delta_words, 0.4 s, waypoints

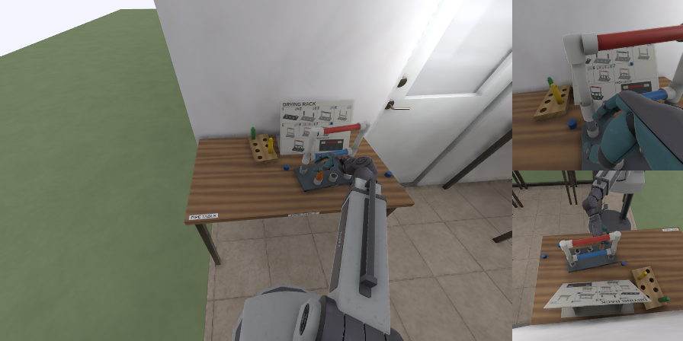R 283 634 610, -66 73 17, 27 1 96, 40, tips 15 20 122, 24 75 123, 7 75 123, -8 31 78, -18 32 70. Base. Camera 776, 0 74 67, 100 0 0

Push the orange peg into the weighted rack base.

R left 25 down 14 near 2 tipaway 1t500501500i500500500m500499500r500500500l500500501
